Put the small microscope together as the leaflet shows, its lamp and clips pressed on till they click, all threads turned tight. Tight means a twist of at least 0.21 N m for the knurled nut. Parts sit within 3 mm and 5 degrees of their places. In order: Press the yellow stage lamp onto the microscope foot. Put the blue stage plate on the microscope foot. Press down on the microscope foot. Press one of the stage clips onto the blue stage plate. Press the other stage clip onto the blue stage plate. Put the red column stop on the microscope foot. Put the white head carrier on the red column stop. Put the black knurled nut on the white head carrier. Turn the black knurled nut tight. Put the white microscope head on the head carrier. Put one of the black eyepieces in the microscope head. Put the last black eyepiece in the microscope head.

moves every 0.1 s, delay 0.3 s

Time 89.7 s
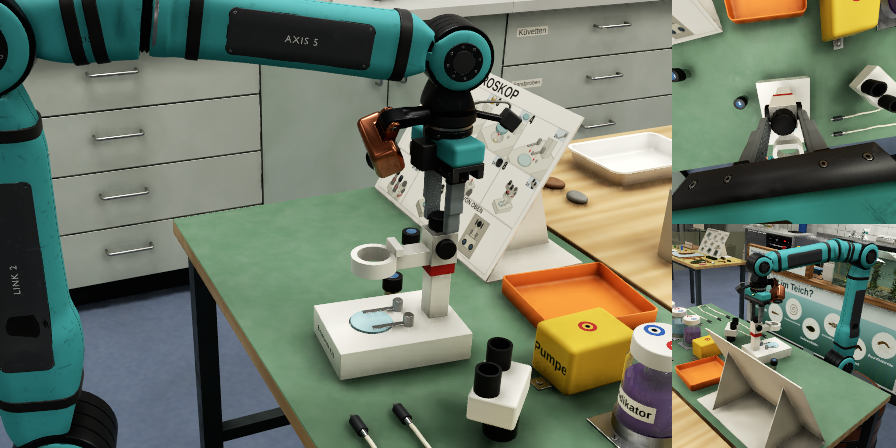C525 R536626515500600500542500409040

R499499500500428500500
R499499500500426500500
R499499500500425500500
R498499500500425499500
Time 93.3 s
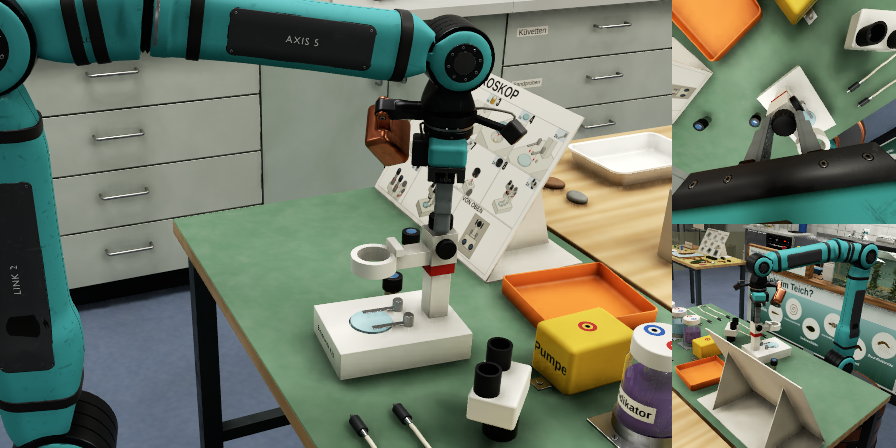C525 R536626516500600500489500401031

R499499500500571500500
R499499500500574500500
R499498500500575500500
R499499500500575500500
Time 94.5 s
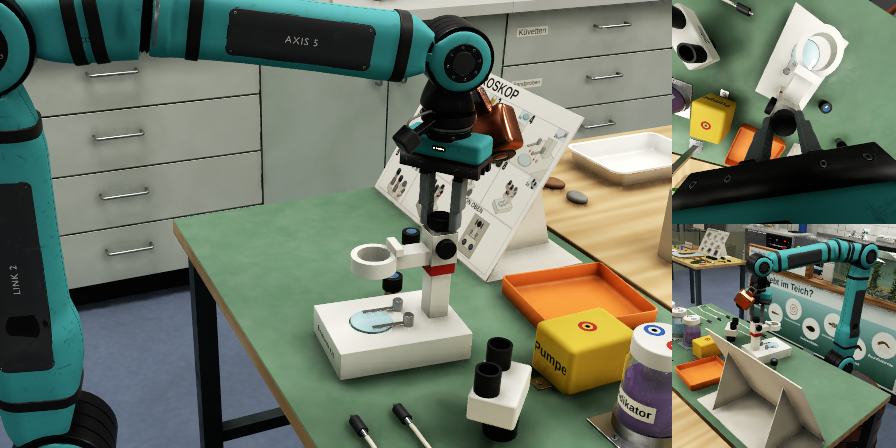C525 R536626515500600500426500567031

R500499500500575500500
R500499500500575500500
R500499500500575500500
R500499499500576500500
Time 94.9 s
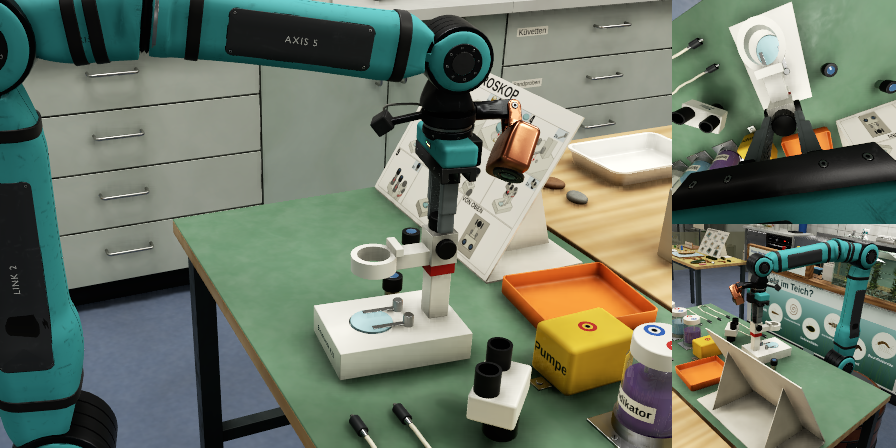C525 R535626516500600500498500600031

R500499499500576500500
R500499499500576500500
R500499499500575500500
R500499499500575500500
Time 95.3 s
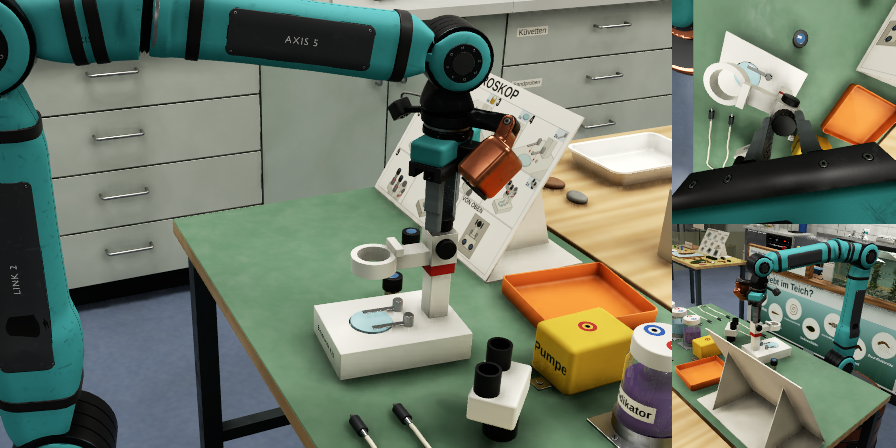C525 R535626516500600500572500569031

R500499499500575500500
R500499499500575500500
R499499499500575500500
R499499499500576500500
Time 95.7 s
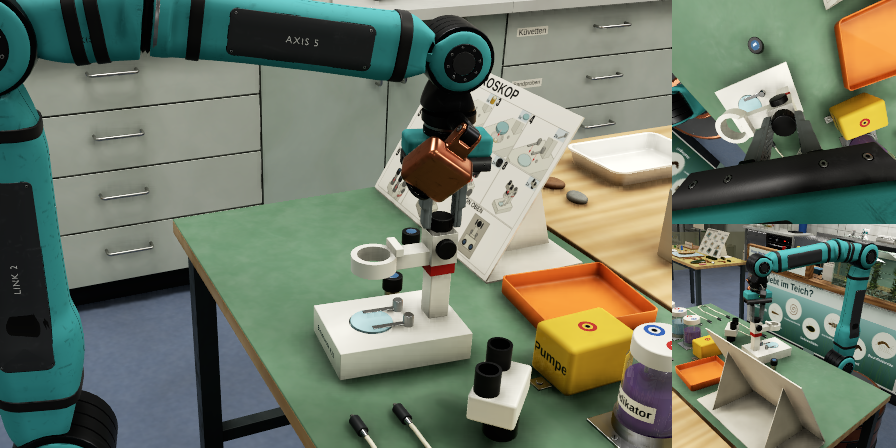C525 R536626516500600500600500495031

R499499499500572500500
R499498499500553500500
R499498499500530500500
hold
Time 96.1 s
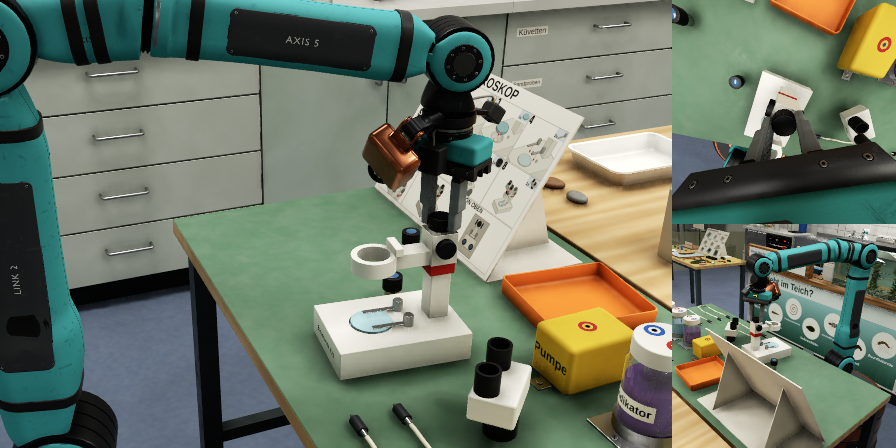C525 R536626516500600500565500424031

hold
R499498499500501500500
hold
hold
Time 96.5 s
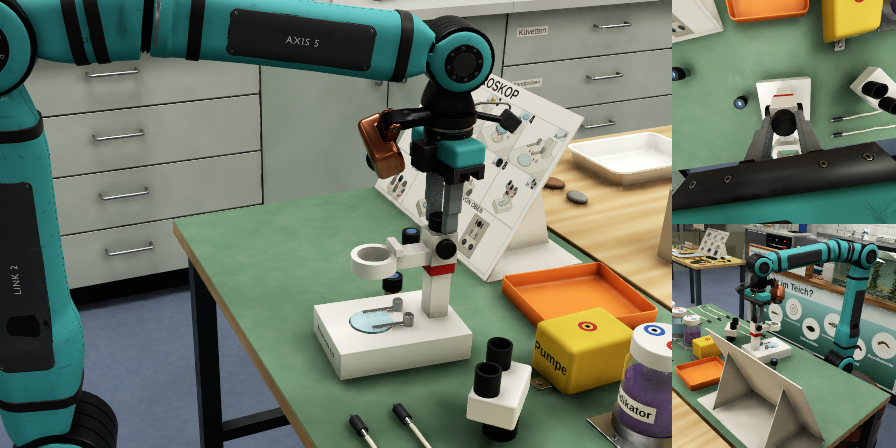C525 R536626516500600500543500410031

R499498499500500500510
R499498499500500500509
hold
hold
R498499500500487500500
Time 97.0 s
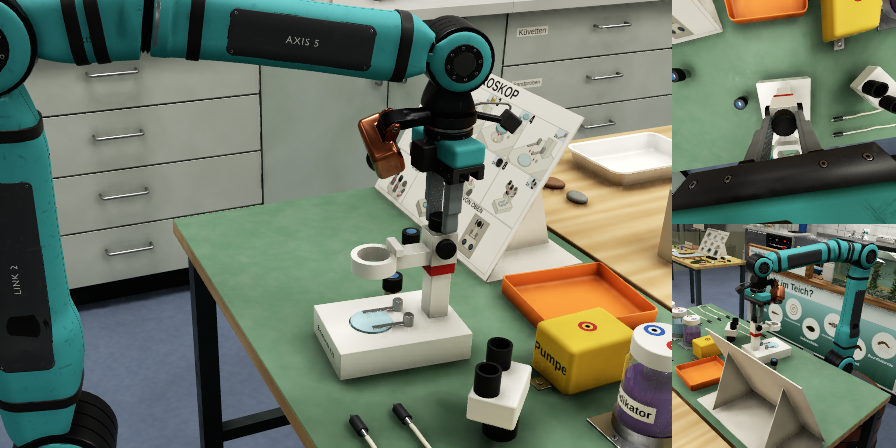C525 R536626516500600500542500409041

R498499500500466500500
R498499500500445500500
R499499500500432500500
R499499500500426500500
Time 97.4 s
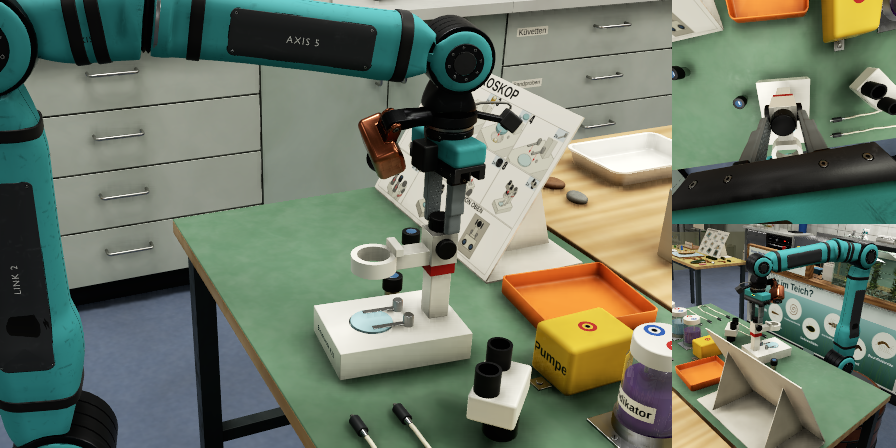C525 R536626515500600500552500414040

R499499500500425500500
R499499500500425499500
R498499500500425499500
R498499500500425499500
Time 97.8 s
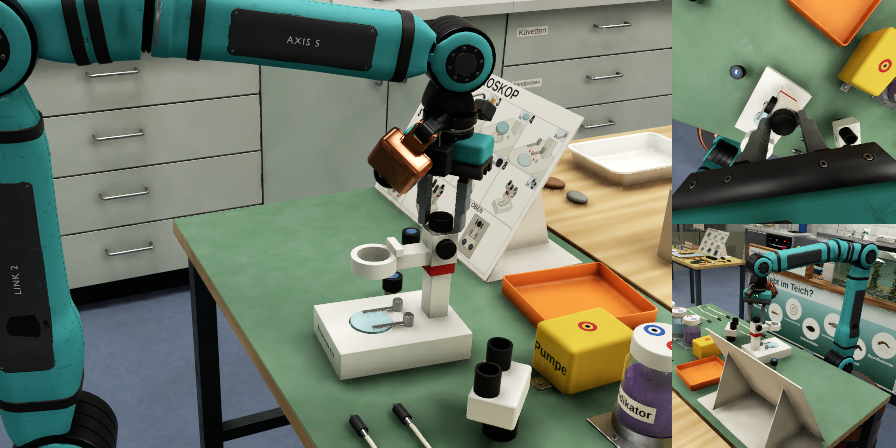C525 R536626515499600500596501474040

R498498500500425500500
R499498500500425500500
R499498500500424500500
R499499500500424499500
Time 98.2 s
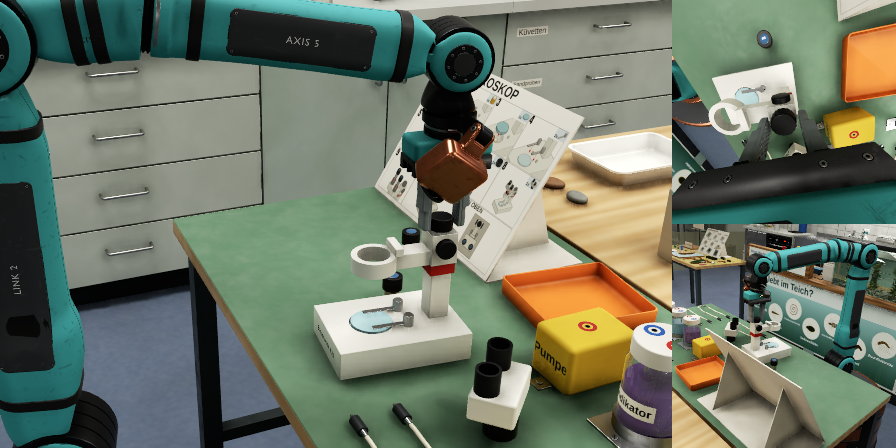C525 R536626516500600500585500552040

R498499500500425499500
R498499500500425499500
R499499500500425500500
R499499500500425500500
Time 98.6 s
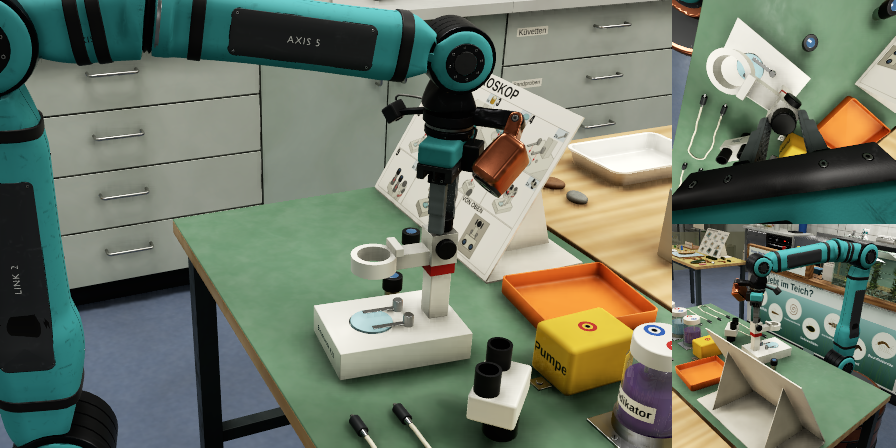C525 R536626516500600500520500598040

R499499499500425500500
R499498499501425500500
R498498499501425500500
R499498500500425500500
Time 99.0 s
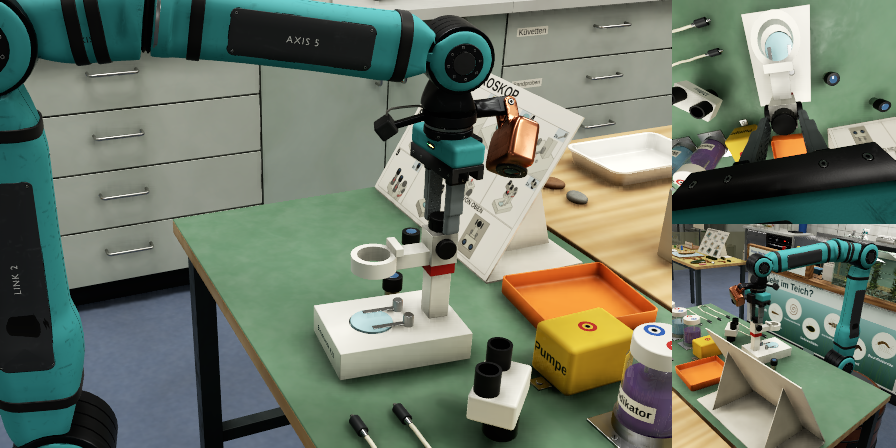C525 R536626516500600500442500581040

R499499500500425500500
R499499500500424500500
R499499500500424500500
R499499500500424500500
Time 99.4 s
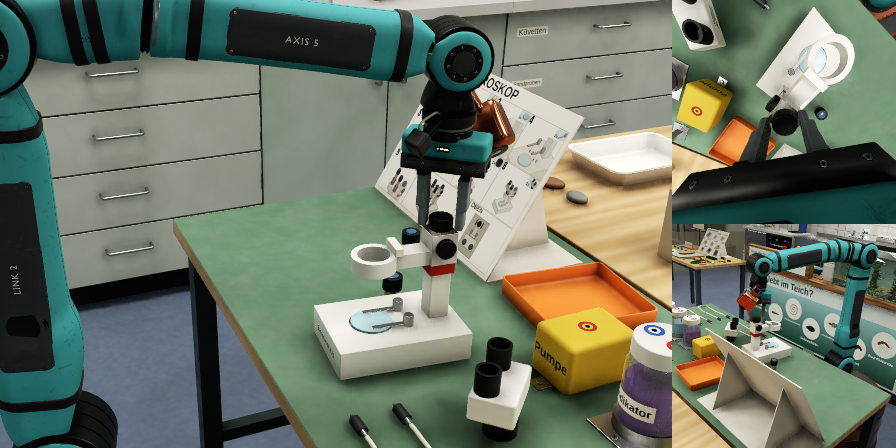C525 R536626516500600500401500513040

R498499500500425500500
R498499500500425500500
R498499500500425500500
R499498500500437500500
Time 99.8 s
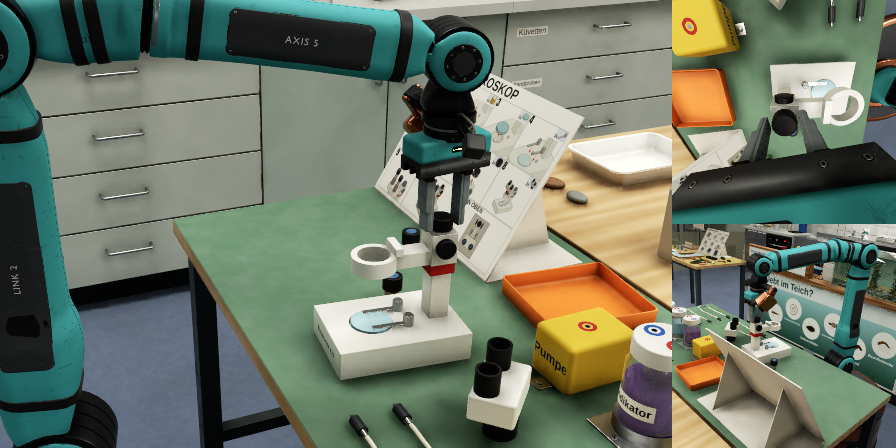C525 R536626516500600500423500436040

R499498500500459500500
hold
R499499500
R499499500499498500461
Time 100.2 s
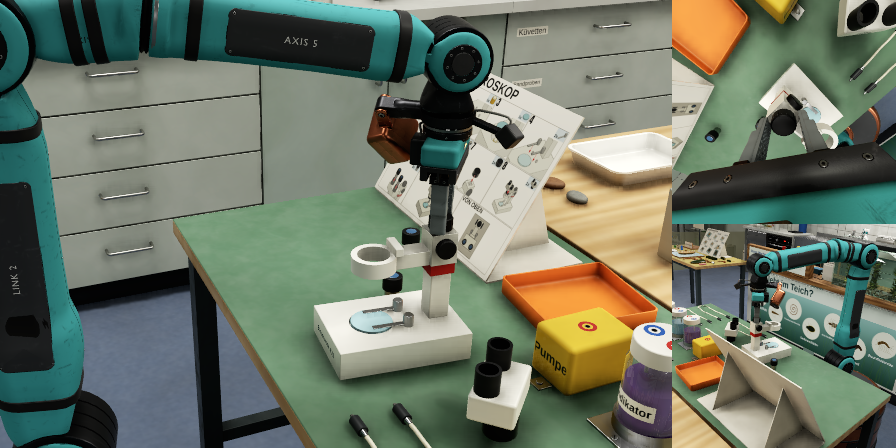C525 R536626516500600501483501401040

hold
hold
hold
R499499500500513500500
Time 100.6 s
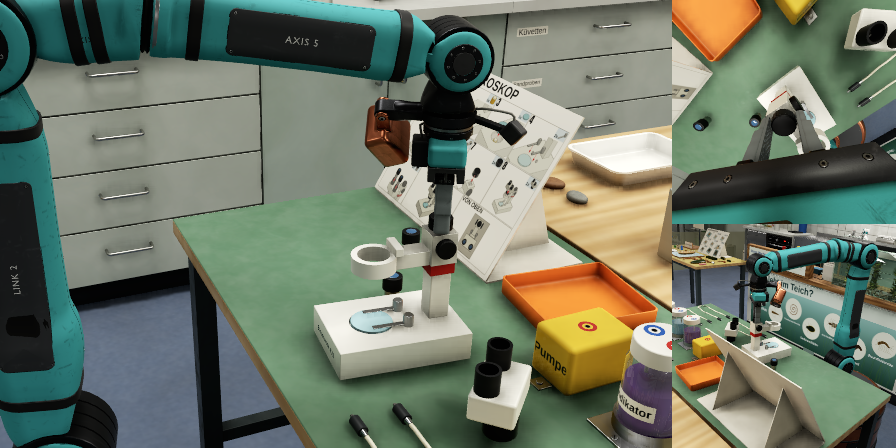C525 R536626516500600500490500401031

R499499500500534500500
R499499500500555500500
R499499500500568500500
R499499500500573500500
R499499500500575500500
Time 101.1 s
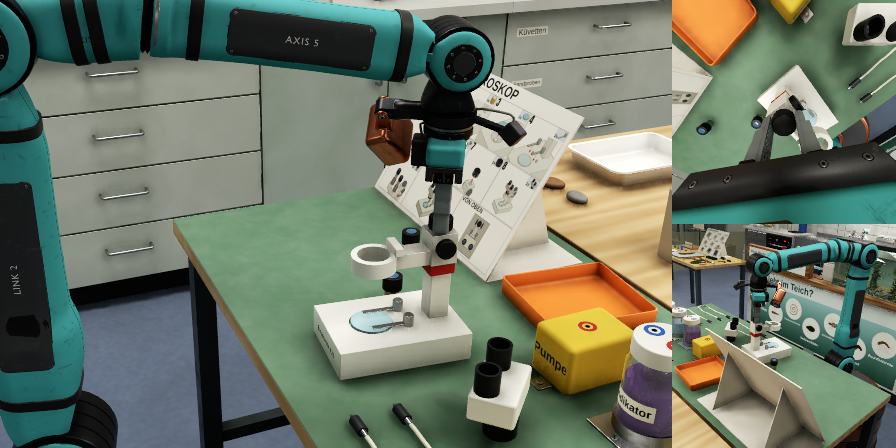C525 R536626516500600500471500404031

R499499500500575500500
R499499500500576500500
R499499500500575500500
R499499500500575500500
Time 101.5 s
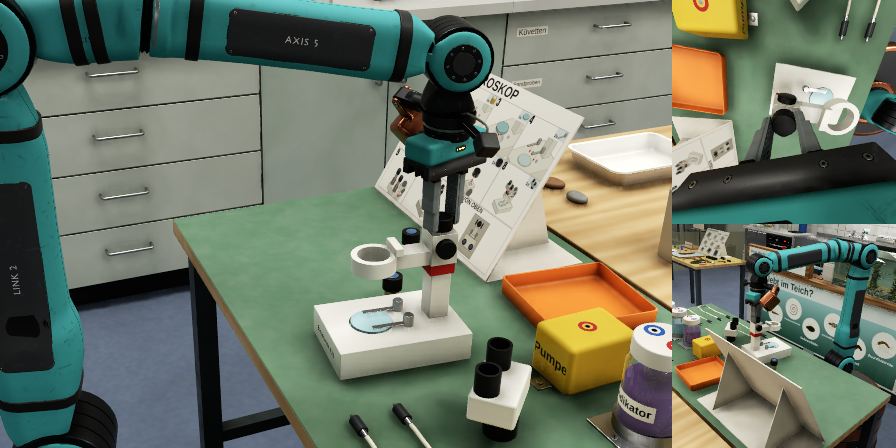C525 R536626515500600500412500452031

R499499500500575500500
R499499500500576500500
R500499500500576500500
R500499500500576500500
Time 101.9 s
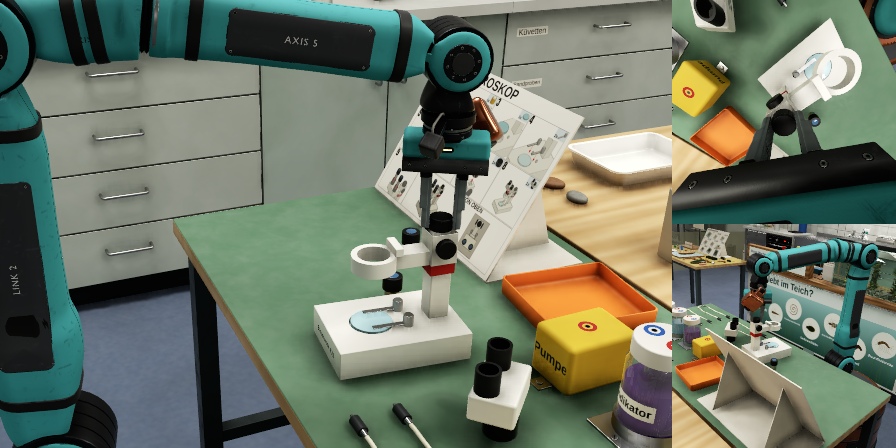C525 R536626515500600500405500532031

R500499500500575500500
R500499500500575500500
R500499500500575500500
R500499500500575500500
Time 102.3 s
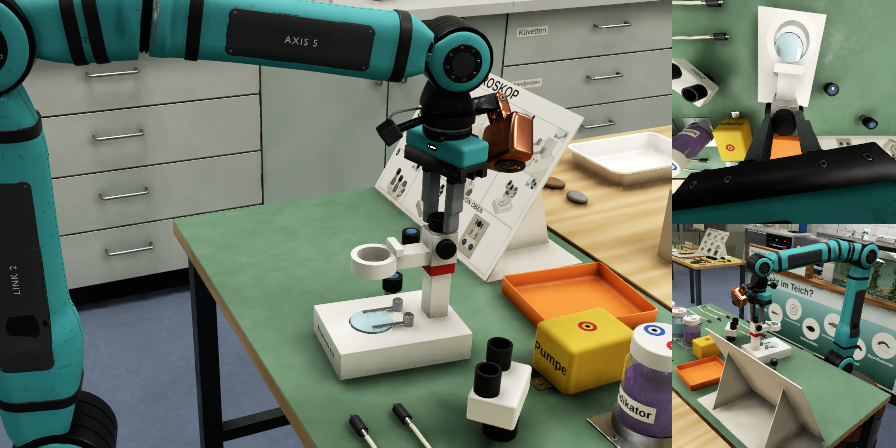C525 R535626516500600500459500591031

R500499500500575500500
R500499499500576500500
R500499499500576500500
R500499499500576500500
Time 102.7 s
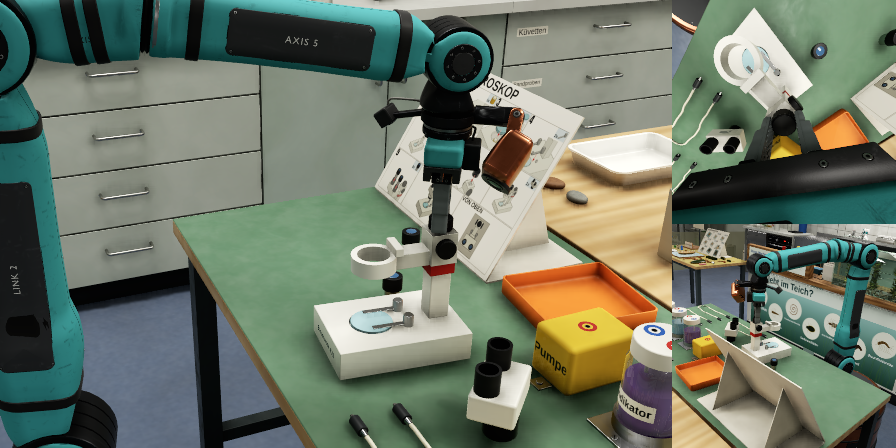C525 R535626516500600500538500592031

R500499499500575500500
R500499499500575499500
R500499499500575499500
R499499499500575500500
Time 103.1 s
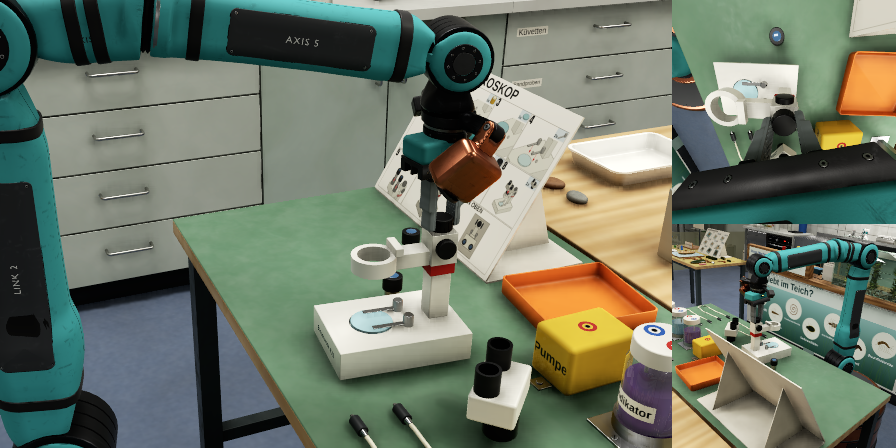C525 R536626516500600500594500535031

R499499499500576500500
R499499499500576500500
R499499499500563500500
R499499499500541500500
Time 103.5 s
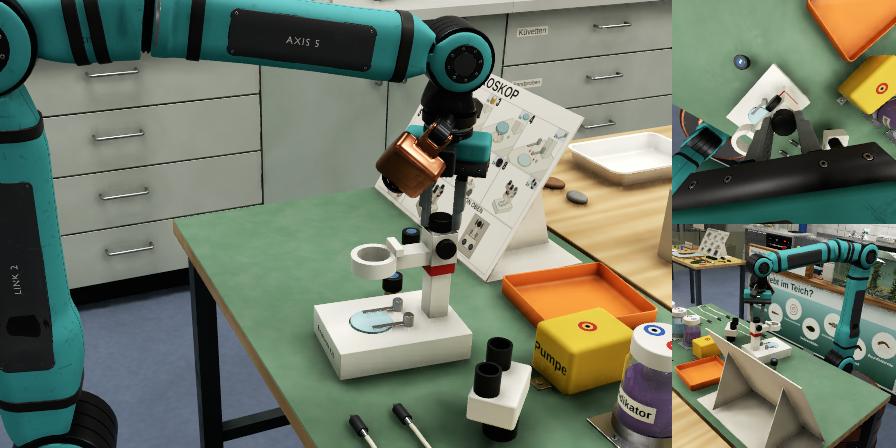C525 R536626516500600500590500455031

hold
hold
hold
hold
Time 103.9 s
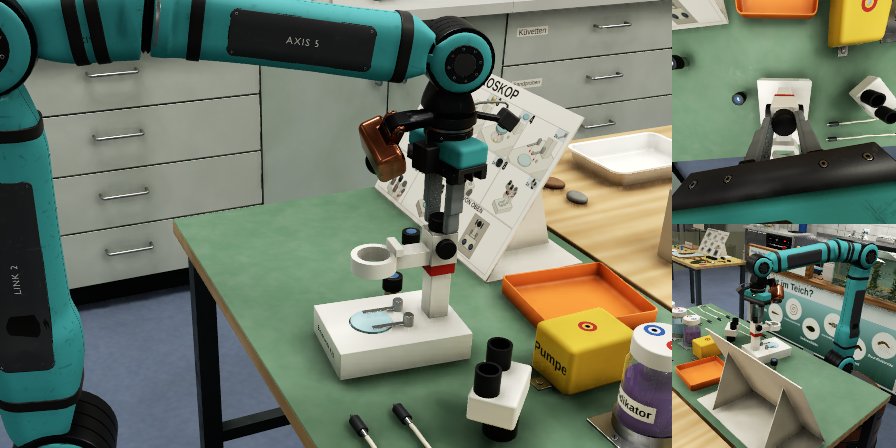C525 R536626516500600501545501411031

R499499499499500500510
R499499499499500500509
hold
hold
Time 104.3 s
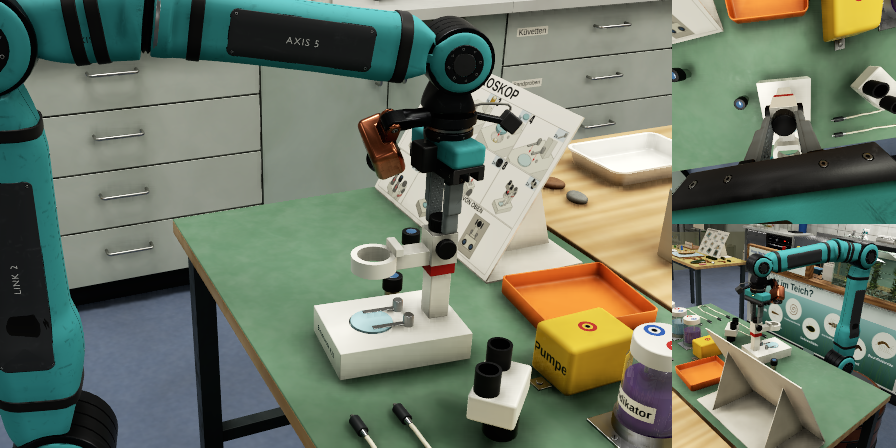C525 R536626516500600501542501409031

R498499500500496500500
R498499500500477500500
R498499500500455500500
R499498500500437500500
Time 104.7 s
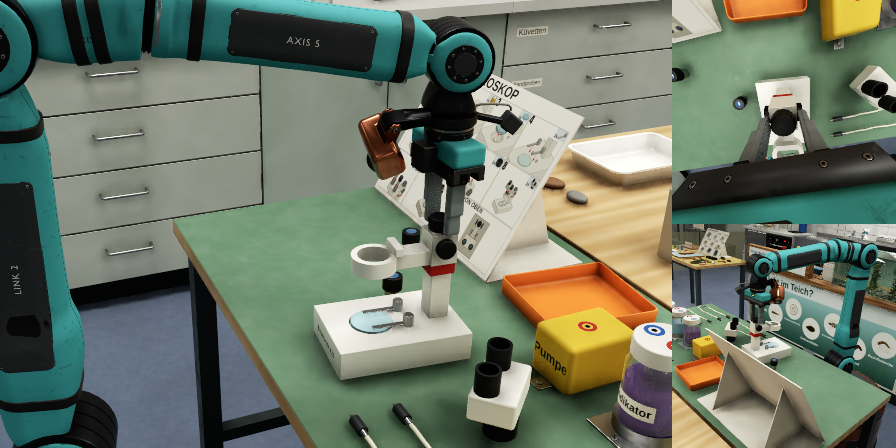C525 R536627515500600500543500410040

R499498500500429500500
R499498500500426500500
R499499500500425500500
R499499500500425500500
